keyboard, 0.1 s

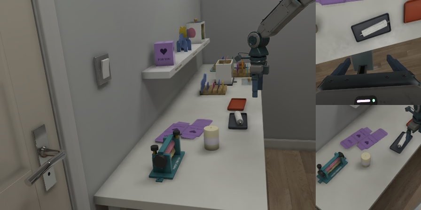R 407 380 1319, 0 100 0, 45 0 89, 110. Base. Camera 543, -3 30 96, 100 8 0

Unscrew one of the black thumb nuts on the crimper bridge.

B 21 0 0.0
